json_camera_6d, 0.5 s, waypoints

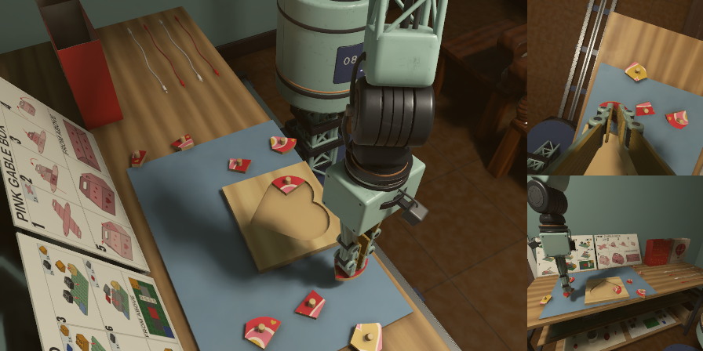R 155 146 843, 0 66 75, -80 45 -39, 10. Base. Camera 827, 0 -65 -76
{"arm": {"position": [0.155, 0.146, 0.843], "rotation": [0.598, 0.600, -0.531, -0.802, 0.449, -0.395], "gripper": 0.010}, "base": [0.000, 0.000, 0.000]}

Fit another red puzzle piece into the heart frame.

{"arm": {"position": [0.105, 0.078, 0.904], "rotation": [0.597, 0.608, -0.523, -0.802, 0.453, -0.388], "gripper": 0.000}, "base": [0.000, 0.000, 0.000]}
